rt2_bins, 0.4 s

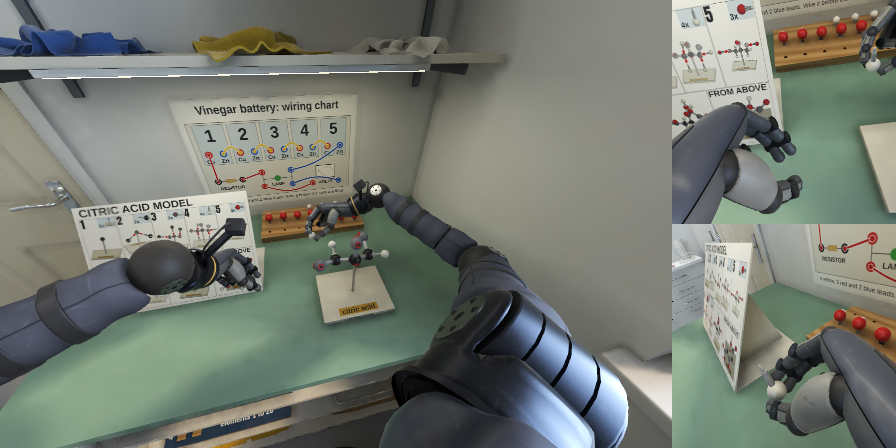R 537 -346 145, -7 79 -61, 98 15 8, 14, tips 15 30 124, 24 61 125, 6 58 126, -10 43 56, -22 41 51. L 474 -132 168, -23 -38 -89, -96 25 14, 21, tips 15 -29 124, 24 -65 125, 6 -65 125, -10 -40 66, -21 -39 60. Base. Head -42 38. Camera 115 -58 584, 58 -52 -62, -67 -74 0

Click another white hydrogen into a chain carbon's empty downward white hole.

0 76 81 76 160 125 100 254 128 128 128 128 128 128 128 128 128 128 128 128 128 128 128 87 68 77 98 145 114 198 128 128 128 128 128 128 128 128 128 128 128 128 128 128 128 128 128 128 128 128
